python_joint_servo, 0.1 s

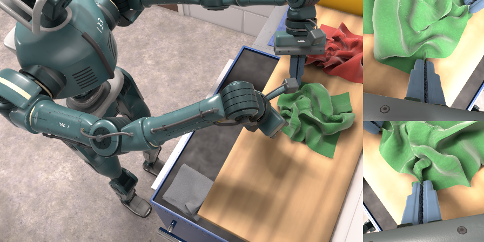R joints 96 -2 -53 35 77 -87 -27, 647 27 685, 24 46 -85, 89 -46 1, 3. L joints 92 20 -49 46 81 -96 -39, 650 153 685, 23 -47 -85, -91 -42 -1, 2. Torso joints 498. Base. Camera 736 -403 1417, -34 39 -86, 86 49 -12
right.servo_j([1.671, -0.033, -0.933, 0.613, 1.347, -1.519, -0.478])
right.gripper.move(0.003)
left.servo_j([1.598, 0.345, -0.859, 0.808, 1.422, -1.673, -0.689])
left.gripper.move(0.002)
torso.move(0.498)
base.move(0.000, 0.000, 0.000)

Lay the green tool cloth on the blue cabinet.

right.servo_j([1.669, -0.043, -0.937, 0.588, 1.346, -1.518, -0.490])
right.gripper.move(0.000)
left.servo_j([1.595, 0.339, -0.863, 0.792, 1.420, -1.673, -0.696])
left.gripper.move(0.000)
